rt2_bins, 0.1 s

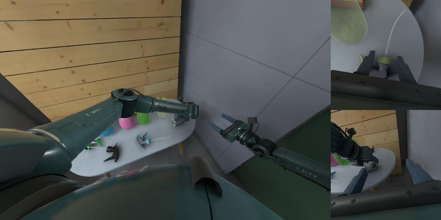R 524 -148 131, 68 71 -21, 72 -69 0, 90. L 590 51 38, 53 28 -80, 47 -88 0, 50. Base. Camera 107 21 582, 67 18 -72, 26 -97 0

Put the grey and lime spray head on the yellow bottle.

0 128 128 128 128 128 128 46 128 128 123 128 128 128 139 128 128 128
